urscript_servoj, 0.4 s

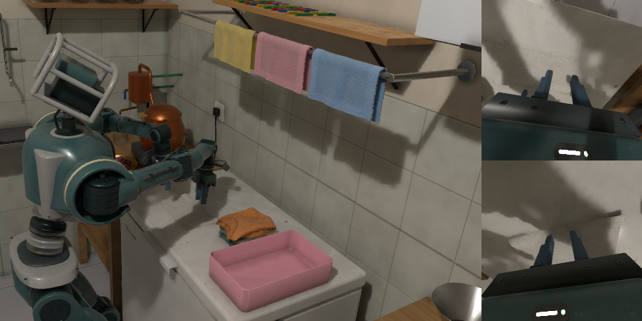R joints 87 -21 -107 27 -74 84 46, 527 107 41, -8 -1 -100, 2 -100 1, 32. L joints 78 49 -79 120 78 -94 70, 408 175 93, 10 0 -99, 0 100 0, 36. Torso joints 390. Base. Camera -287 -1385 927, 51 77 -39, 85 -52 8
servoj([1.5182, -0.3722, -1.8676, 0.4762, -1.2869, 1.4620, 0.8094]) # right
rq_move(180) # right
servoj([1.3588, 0.8465, -1.3751, 2.0873, 1.3700, -1.6382, 1.2166]) # left
rq_move(173) # left
set_torso([0.390])
set_base([0.000, 0.000, 0.0000])

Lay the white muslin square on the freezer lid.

servoj([1.5082, -0.3814, -1.8703, 0.4570, -1.2885, 1.4614, 0.7997]) # right
servoj([1.3178, 0.6881, -1.4348, 2.0032, 1.3102, -1.5997, 1.2978]) # left
rq_move(182) # left
